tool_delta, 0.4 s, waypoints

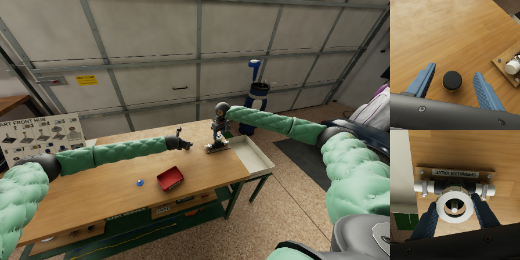R 162 590 669, 0 100 0, -84 0 -55, 55. L -58 638 657, 36 66 66, 88 0 -48, 64. Head -14 38. Camera 698, 0 62 78, 100 0 0

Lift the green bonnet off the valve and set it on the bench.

R528494460500500501490 L528535501499500502494 E500500
